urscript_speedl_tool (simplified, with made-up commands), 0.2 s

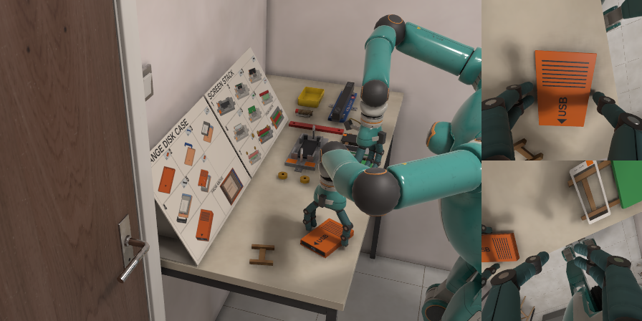R 347 891 1418, 0 100 0, 68 0 74, 38, tips 0 -28 145, 12 26 146, -12 27 147. L 227 984 1258, 0 100 -1, 73 0 -68, 91, tips 0 57 146, 12 -51 147, -12 -51 147. Base. Camera 1010, 0 52 86, 100 0 0

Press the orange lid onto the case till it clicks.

right: speedl(in_tool([0.000, 0.000, 0.000, 0.00, 0.00, 0.00]), a=5)
right: rq_move(179)
right: set_thumb([0.000, 0.000, 0.000])
right: set_index([0.000, 0.000, 0.000])
right: set_middle([0.000, 0.000, 0.000])
left: speedl(in_tool([-0.002, 0.004, -0.046, 0.00, 0.00, 0.00]), a=5)
left: rq_move(60)
left: set_thumb([0.000, 0.000, 0.000])
left: set_index([0.000, 0.000, 0.000])
left: set_middle([0.000, 0.000, 0.000])
set_base([0.000, 0.000, 0.00])
